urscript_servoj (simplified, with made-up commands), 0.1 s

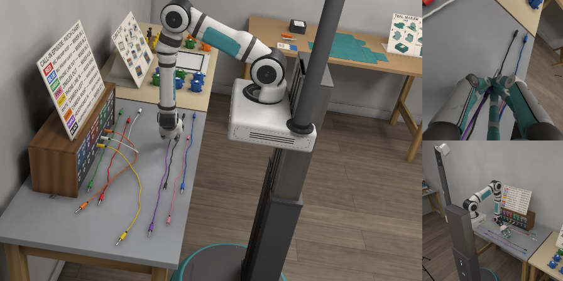R joints 7 64 121 79 -46 115, 389 -218 59, -2 -71 -71, -95 24 -22, 9, tips 0 -11 145, 11 -3 146, 5 8 145, -6 15 148, -13 -9 147. Torso joints 908. Camera 221 1493 1169, 0 -84 -55, -99 -8 13
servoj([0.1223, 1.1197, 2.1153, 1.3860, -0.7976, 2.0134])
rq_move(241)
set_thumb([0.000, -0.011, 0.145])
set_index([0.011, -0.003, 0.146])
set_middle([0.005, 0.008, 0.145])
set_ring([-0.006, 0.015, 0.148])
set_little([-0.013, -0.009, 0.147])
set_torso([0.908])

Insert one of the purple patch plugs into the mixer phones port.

servoj([0.1211, 1.1039, 2.1341, 1.3428, -0.8027, 2.0150])
rq_move(255)
set_thumb([0.000, -0.010, 0.145])
set_index([0.008, -0.002, 0.145])
set_middle([0.004, 0.007, 0.144])
set_ring([-0.005, 0.006, 0.145])
set_little([-0.009, -0.002, 0.144])
